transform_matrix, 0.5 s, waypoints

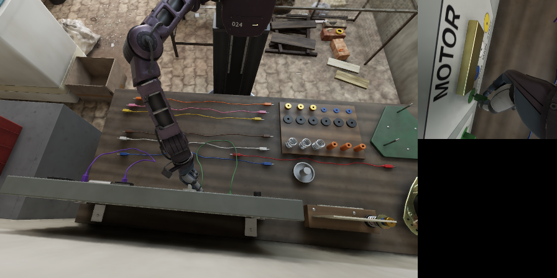R 676 -120 66, 57 70 -42, -3 -50 -87, 4, tips 13 28 105, 13 52 106, 5 38 52, -8 36 47, -18 35 43. Base. Camera 750 -63 739, -36 -6 -93, -9 100 -3
matrix: 0.819 -0.030 0.573 0.676 -0.509 -0.498 0.702 -0.120 0.264 -0.867 -0.423 0.066; gripper: 0.004; thumb: 0.013 0.028 0.105; index: 0.013 0.052 0.106; middle: 0.005 0.038 0.052; ring: -0.008 0.036 0.047; little: -0.018 0.035 0.043
base: 0.000 0.000 0.000

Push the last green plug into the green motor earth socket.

matrix: 0.820 0.001 0.573 0.661 -0.496 -0.500 0.710 -0.121 0.287 -0.866 -0.410 0.063; gripper: 0.007; thumb: 0.013 0.025 0.105; index: 0.012 0.054 0.106; middle: 0.005 0.037 0.058; ring: -0.008 0.034 0.052; little: -0.018 0.033 0.048
